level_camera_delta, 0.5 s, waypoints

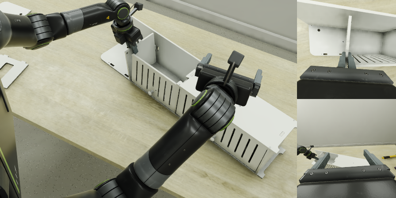R 229 611 629, 38 29 88, 92 0 -40, 110. L -6 959 1057, 27 96 10, 69 -12 -71, 7. Camera 1096, 4 76 65, 100 -5 0

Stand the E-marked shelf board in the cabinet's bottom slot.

R500500500500500500500 L506503499500498507493
